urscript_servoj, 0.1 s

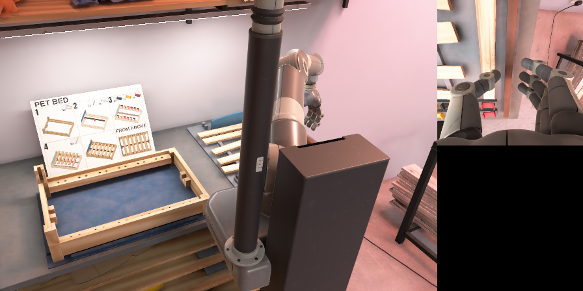R joints 26 69 -28 47 4 78 15, 656 -467 83, 0 -6 -100, 10 -99 6, 38, tips 0 -32 176, 30 30 178, 0 30 178, -30 30 178. Torso joints 837. Base. Camera -590 444 919, 78 -32 -54, -36 -93 3
servoj([0.4586, 1.2049, -0.4893, 0.8229, 0.0655, 1.3675, 0.2557])
rq_move(191)
set_thumb([0.000, -0.032, 0.176])
set_index([0.030, 0.030, 0.178])
set_middle([0.000, 0.030, 0.178])
set_ring([-0.030, 0.030, 0.178])
set_torso([0.837])
set_base([0.000, 0.000, 0.0000])

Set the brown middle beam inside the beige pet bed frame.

servoj([0.4685, 1.2371, -0.4744, 0.8363, 0.0941, 1.3145, 0.2713])
rq_move(198)
set_thumb([0.000, -0.029, 0.176])
set_index([0.030, 0.028, 0.178])
set_middle([0.000, 0.028, 0.178])
set_ring([-0.030, 0.028, 0.178])
set_base([0.000, 0.000, -0.0006])
